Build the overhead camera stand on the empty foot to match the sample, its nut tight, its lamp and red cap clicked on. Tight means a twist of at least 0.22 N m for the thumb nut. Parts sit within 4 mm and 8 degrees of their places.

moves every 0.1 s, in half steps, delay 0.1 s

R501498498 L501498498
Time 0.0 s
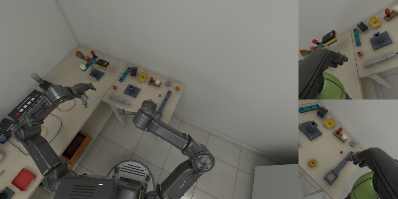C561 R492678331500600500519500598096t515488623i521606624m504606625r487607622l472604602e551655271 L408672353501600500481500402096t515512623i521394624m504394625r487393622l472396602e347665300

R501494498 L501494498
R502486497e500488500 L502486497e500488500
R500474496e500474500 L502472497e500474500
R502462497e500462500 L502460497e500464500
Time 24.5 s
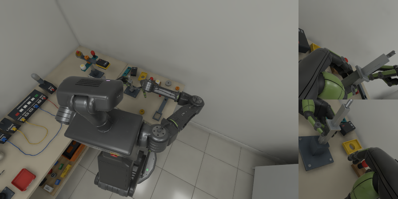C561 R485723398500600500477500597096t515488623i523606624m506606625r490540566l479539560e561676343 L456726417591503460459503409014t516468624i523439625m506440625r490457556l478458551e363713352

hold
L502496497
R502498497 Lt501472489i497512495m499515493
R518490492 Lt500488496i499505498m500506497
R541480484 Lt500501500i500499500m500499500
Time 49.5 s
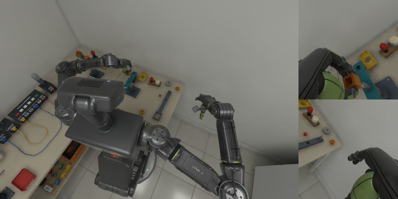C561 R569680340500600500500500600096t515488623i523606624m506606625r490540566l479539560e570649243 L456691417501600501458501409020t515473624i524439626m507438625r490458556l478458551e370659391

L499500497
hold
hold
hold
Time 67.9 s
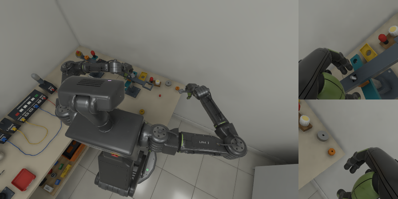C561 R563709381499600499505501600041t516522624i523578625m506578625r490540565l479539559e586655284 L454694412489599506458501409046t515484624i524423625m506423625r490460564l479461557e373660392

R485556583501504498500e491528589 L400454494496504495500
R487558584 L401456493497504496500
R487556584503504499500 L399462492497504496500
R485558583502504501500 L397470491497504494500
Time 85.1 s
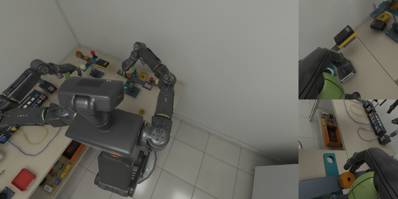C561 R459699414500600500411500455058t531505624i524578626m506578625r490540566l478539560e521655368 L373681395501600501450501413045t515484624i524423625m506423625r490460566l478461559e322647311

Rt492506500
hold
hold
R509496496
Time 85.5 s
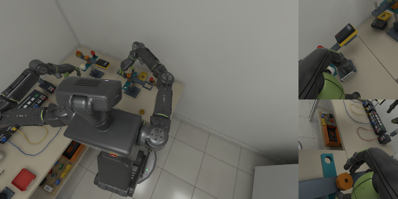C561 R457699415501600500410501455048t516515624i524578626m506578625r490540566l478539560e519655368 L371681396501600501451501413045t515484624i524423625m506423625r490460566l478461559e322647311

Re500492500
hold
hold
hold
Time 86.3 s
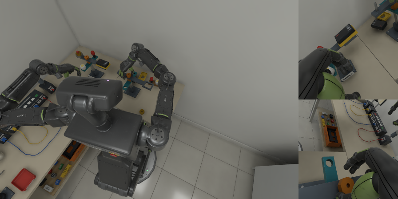C561 R456699412501600500410501455049t515514625i524578626m506578625r490540566l478539560e522655368 L371681396501600501451501413045t515484624i524423625m506423625r490460566l478461559e322647311

R471498482t499504500
R468498491
R467498506t496509499
R471498518t493511499
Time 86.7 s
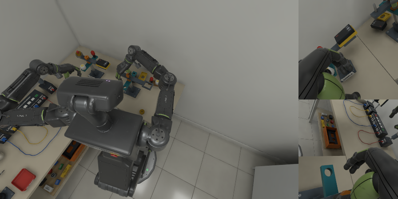C561 R451699407501600500410501456054t521509625i524578626m506578625r490540566l478539560e521656368 L372681395501600501450501413045t515484624i524423625m506423625r490460566l478461559e322647311

R484498528t488510499
R501500535t486504499
R521502532t488497500
R534502521t492493500
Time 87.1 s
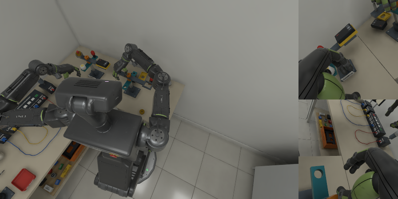C561 R446698412501600500410501456038t516526623i524578626m506578625r490540566l478539560e513655369 L371681395501600501451502413045t515484624i524423625m506423625r490460566l478461559e322647311

R538500505t496491501
R535498490t501490501e529498498
R529498477500500500500t505489502e536496497
R519498467t510491502
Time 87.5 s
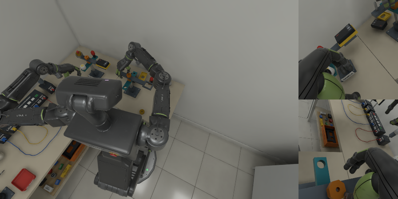C561 R452699415500600500411500455043t503521623i524578626m506578625r490540566l478539560e516655369 L371681396501600501451501413045t515484624i524423625m506423625r490460566l478461559e322647311

R503498465t513496502
R487498465t515502501
R474498476t512508500
R474498493t508511500
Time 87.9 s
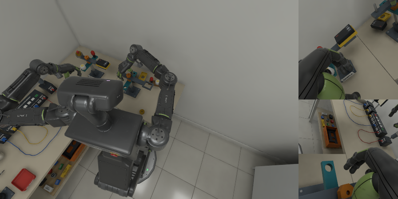C561 R453699409501600500411501455058t513505624i524578626m506578625r490540566l478539560e523655368 L372681396501600501450501413045t515484624i524423625m506423625r490460566l478461559e322647311

R511498525t502510500
R550498549t497511500
R547498538t494508500
R522498514t492504500
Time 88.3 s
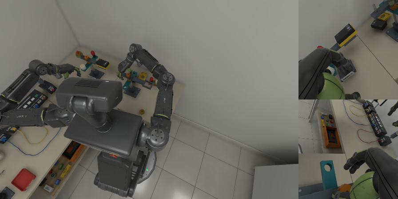C561 R455699413501600500410500456046t525517624i524578626m506578625r490540566l478539560e520655368 L371681395501600501451502413045t515484624i524423625m506423625r490460566l478461559e322647311

Rt495498500
hold
Rt498496500
hold
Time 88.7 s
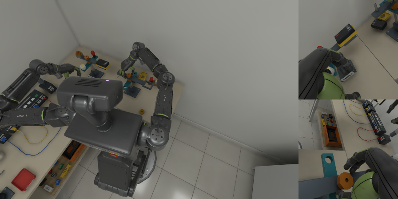C561 R457699415500600500411500455045t516518624i524578626m506578625r490540566l478539560e520655368 L371681396501600501451501413045t515484624i524423625m506423625r490460566l478461559e322647311

R501498498
R498498499
hold
hold
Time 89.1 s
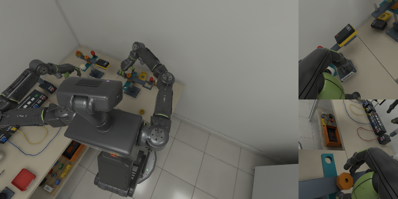C561 R457699415501600500411500455047t515516624i524578626m506578625r490540566l478539560e519655368 L371681396501600501451501413045t515484624i524423625m506423625r490460566l478461559e322647311

R502498497
hold
R498498487
R490496469e517498498
R483496461e521498496
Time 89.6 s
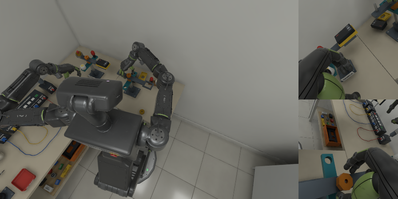C561 R457699414501600500411500455047t515516624i524578626m506578625r490540566l478539560e520655368 L371681395501600501451501413045t515484624i524423625m506423625r490460566l478461559e322647311

R479496463e509496500
R474498474t500503500e495500502
R468498484t500507500
R466498499t499508499
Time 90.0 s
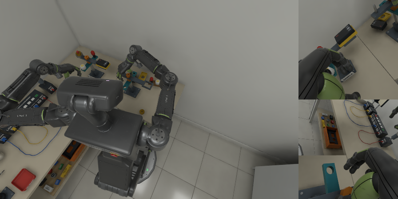C561 R453699408501600500410501456053t516510625i524578626m506578625r490540566l478539560e523655368 L372681395501600501450501413045t515484624i524423625m506423625r490460566l478461559e322647311

R470498513t496510499
R480498523t492509499
R494498531t489505499
R511500534t489499500
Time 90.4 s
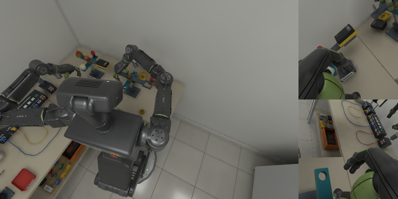C561 R447698409501600499410500456042t522521624i524578626m506578625r490540566l478539560e516655369 L371681395501600501451502413045t515484624i524423625m506423625r490460566l478461559e322647311

R526500526t491494501
R536500513t494491501
R539500499t498488502
R544502495t503484502
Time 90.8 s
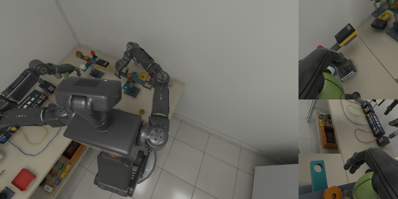C561 R449698414500600500411500455035t508528622i524578626m506578625r490540566l478539560e514654369 L371681396501600501451501413045t515484624i524423625m506423625r490460566l478461559e322647311

R549500498t508482503
R546500500t513482503
Rt512493501
R504498497t504503500
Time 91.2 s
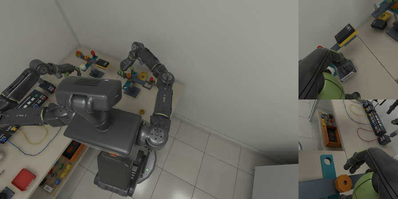C561 R457699415500600500411500455052t511511625i524578626m506578625r490540566l478539560e520655368 L371681396501600501450501413045t515484624i524423625m506423625r490460566l478461559e322647311

Rt501506499
Rt500505500
hold
R504494497t500501500
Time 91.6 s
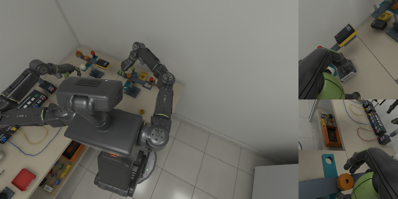C561 R457699415501600500410500455049t515515624i524578626m506578625r490540566l478539560e520655368 L371681396501600501451502413045t515484624i524423625m506423625r490460566l478461559e322647311

R504480497
R501468498500508500500e500476500 Le500500500
R498474499501544498500
R500490500501584498500
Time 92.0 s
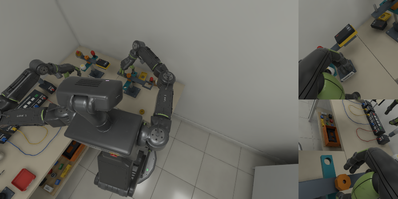C561 R457695415501600499410500457048t515516624i524578626m506578625r490540566l478539560e520653368 L371681395501600501451501413045t515484624i524423625m506423625r490460566l478461559e322647311

R504496497502598501500
R504496497501596503500e570456473
R498496520501566503500
R490498554502528501500
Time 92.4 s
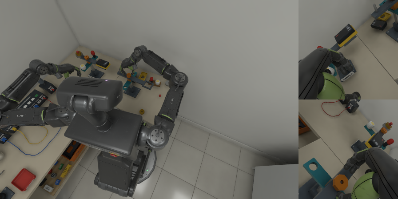C561 R458694415502600500402502521048t515516624i524578626m506578625r490540566l478539560e537648363 L372681395501600501451501413045t515484624i524423625m506423625r490460566l478461559e322647311

R473500560500506500500
R453500543
R457498515
R479496488e484492505
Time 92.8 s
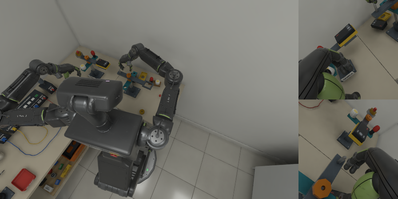C561 R452694426501600499406501533048t515516624i524578626m506578625r490540566l478539560e527647367 L371681396501600501451501413045t515484624i524423625m506423625r490460566l478461559e322647311

R496496479e506490497
R498496483
R499498490
Ri501498499
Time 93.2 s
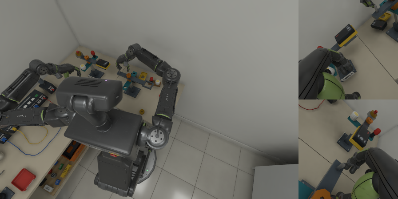C561 R449694424501600500406501534048t515516624i523579626m506578625r490540566l478539560e526646367 L371681395501600501451502413045t515484624i524423625m506423625r490460566l478461559e322647311

R503498502
R509496512
R528496504
R549498486
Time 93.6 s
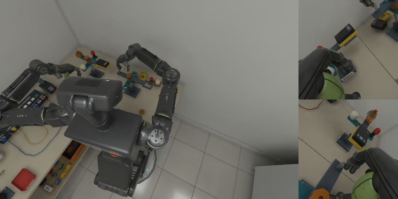C561 R449694426501600500406501533047t515516624i524577625m506578625r490540566l478539560e525646367 L371681395501600501451501413045t515484624i524423625m506423625r490460566l478461559e322647310

R549500458
R531498433e561486477
R512506442e539486483
R501520473
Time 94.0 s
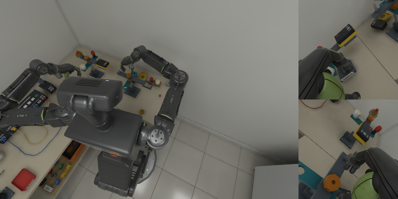C561 R457694418501600500406501533047t515516624i524577625m506578625r490540566l478539560e537646363 L372681396501600501451501413045t515484624i524423625m506423625r490460566l478461559e322647311

R498522495
R500516500
R503506499500474500500
R504500497500438500500
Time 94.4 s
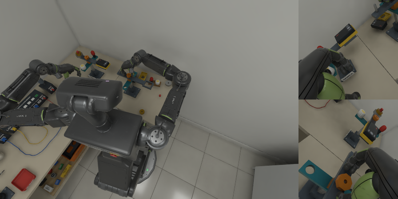C561 R457698415501600499406501533047t515516624i524577625m506578625r490540566l478539560e539647362 L371681396501600501451501413045t515484624i524423625m506423625r490460566l478461559e322647311

R502498497500418500500
R500498496499414502500
R500500496499412502500e406502525
R500498496500414500500
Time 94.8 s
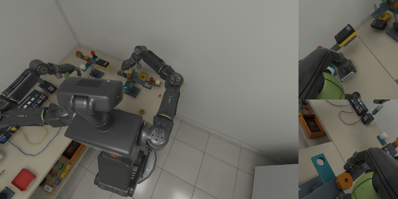C561 R458699415501600499402501481047t515516624i524577625m506578625r490540566l478539560e528654366 L371681395501600501451501413045t515484624i524423625m506423625r490460566l478461559e322647311

R500496496500438500500
hold
R506498497501494498500
hold
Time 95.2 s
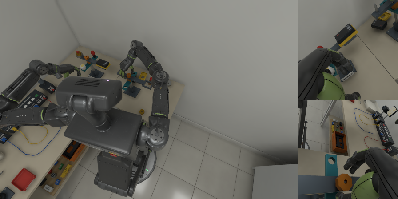C561 R457699415500600499420500441047t515516624i524577625m506578625r490540566l478539560e512653369 L371681396501600501451501413045t515484624i524423625m506423625r490460566l478461559e322647311

hold
R501498498
R505496498
hold
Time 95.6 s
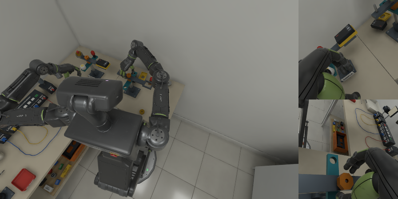C561 R458699415501600499420500440047t515516624i524577625m506578625r490540566l478539560e512653369 L371681395501600501451501413045t515484624i524423625m506423625r490460566l478461559e322647311

R505498498
hold
R502498497
Rt500502500i500499500m500498500
